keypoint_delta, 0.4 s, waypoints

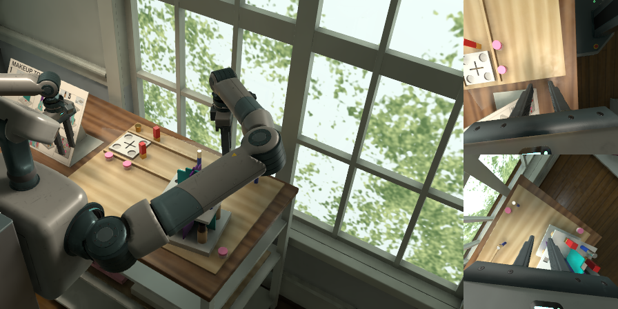R 36 1101 1348, 8 100 -1, -10 0 -100, 36. L -538 1234 1485, 9 99 -5, -51 0 -86, 40. Base. Camera 1372, 3 64 77, 100 -5 0

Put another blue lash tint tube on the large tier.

R596527597481499508519500511 L500500500 B500500500
